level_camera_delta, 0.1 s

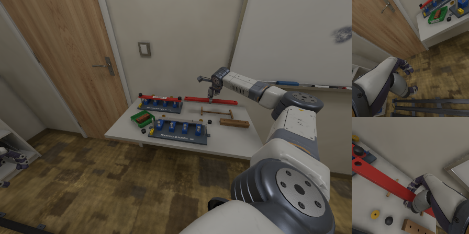R 230 400 710, 0 100 1, 18 -1 98, 27, tips 16 26 124, 24 68 125, 6 68 125, -10 42 56, -22 41 51. L -507 371 189, 0 100 0, 14 0 -99, 41, tips 15 -19 124, 24 -75 125, 7 -75 126, -10 -40 66, -21 -39 60. Base. Head -41 37. Camera 527, 0 61 79, 100 0 0

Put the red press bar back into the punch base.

R444501455499501500485t502518495i499489497m500491497r500501499l501499501 L500500500500500500501t500500500i500501500r500500500l500500500 B500500500 E501500
